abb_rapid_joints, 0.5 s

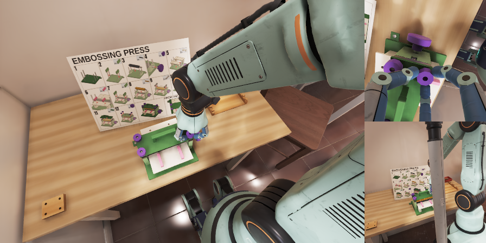R joints -14 -8 138 -4 39 -149, 259 68 132, 0 0 -100, -97 24 0, 26, tips 0 -20 146, 18 11 147, -18 11 146. Torso joints 189. Base. Head -22 60. Camera 39 185 642, 46 -19 -87, -37 -93 0
MoveAbsJ [-14.2,-7.6,137.9,-4.1,39.4,-148.9], vmax, fine, tool0;
g_MoveTo 25.8;
Set_thumb [0.0,-20.4,146.4];
Set_index [18.1,10.5,146.8];
Set_middle [-18.4,10.7,146.4];
Set_torso [189.5];
Set_base [0.0,0.0,0.0];
Set_head [-21.9,60.0];

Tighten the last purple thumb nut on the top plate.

MoveAbsJ [-14.0,-7.5,138.0,-3.8,39.0,-160.6], vmax, fine, tool0;
g_MoveTo 7.0;
Set_thumb [0.0,-12.9,142.4];
Set_index [6.5,3.6,140.6];
Set_middle [-6.5,4.0,140.5];
Set_base [-0.1,0.0,0.0];
Set_head [-21.9,59.9];
